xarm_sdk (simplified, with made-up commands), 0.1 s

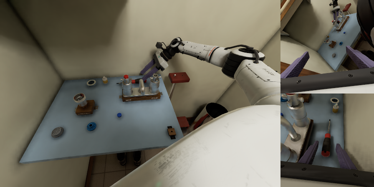R 607 -332 60, 28 63 -72, 91 -40 0, 60. L 205 315 331, 70 -60 -38, -68 -42 -60, 128. Base. Head -30 48. Camera 138 -39 496, 58 -33 -74, -50 -87 0
right.set_servo_cartesian([607.1, -332.2, 60.0, -179.8, -43.9, 66.0])
right.set_gripper_position(396)
left.set_servo_cartesian([205.1, 315.3, 330.5, -122.4, -44.7, -106.4])
left.set_gripper_position(850)
base.move(0.0, 0.0, 0.0)
head.move(-30.0, 47.9)

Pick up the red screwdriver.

right.set_servo_cartesian([607.7, -329.1, 53.0, -179.9, -43.9, 66.0])
left.set_servo_cartesian([205.0, 315.3, 330.6, -122.4, -44.7, -106.4])
base.move(0.2, 0.0, 0.0)
